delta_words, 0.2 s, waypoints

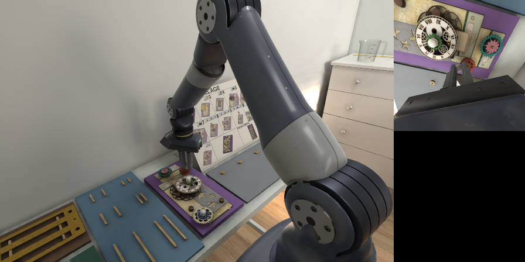R -68 473 656, 0 100 0, -94 0 34, 15. Base. Camera 537, -3 46 89, 100 7 0

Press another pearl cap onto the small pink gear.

R left 54 up 1 away 6 tipaway 0 close 15 B500500500
